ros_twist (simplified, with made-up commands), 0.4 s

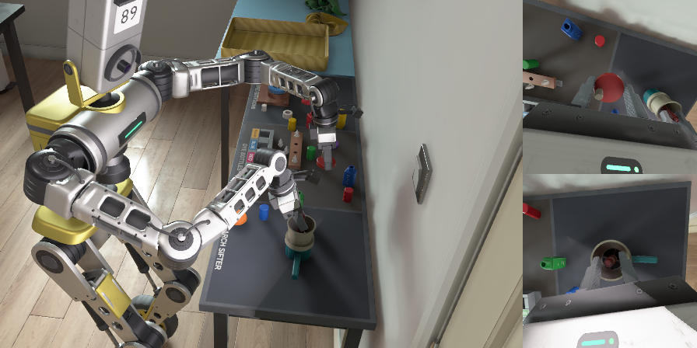R 516 90 119, 40 19 -90, 42 -91 0, 32. L 528 294 176, 17 5 -98, 27 -96 0, 51. Base. Camera 706 -866 1022, -24 75 -62, 94 34 5

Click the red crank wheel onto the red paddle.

right_twist: {linear: {x: -0.017, y: -0.020, z: 0.046}, angular: {x: 0.00, y: 0.00, z: 0.00}}
right_gripper: {position: 0.032}
left_twist: {linear: {x: -0.013, y: -0.062, z: -0.001}, angular: {x: 0.00, y: 0.00, z: -0.14}}
left_gripper: {position: 0.041}
cmd_vel: {linear: {x: 0.000, y: 0.000}, angular: {z: 0.000}}
